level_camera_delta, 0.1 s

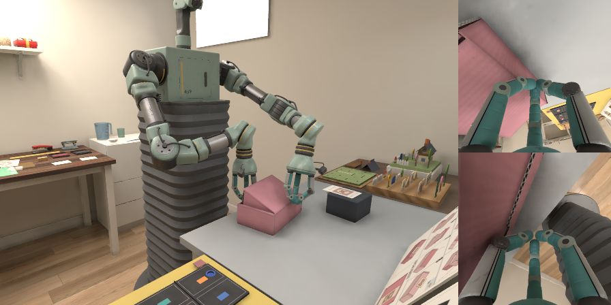R 63 386 951, 4 100 -1, -76 4 65, 5, tips 0 -11 147, 9 5 147, -9 5 147. L 215 349 826, -20 95 -24, 78 0 -63, 0, tips 0 10 144, 8 -1 143, -3 -1 144. Base. Camera 1236, 0 22 97, 100 -1 0

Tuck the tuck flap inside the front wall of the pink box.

R499500500500500500501t500500500i500500500m499500500 L481472517499497500517t500483490i479510484m521512481 B500500500
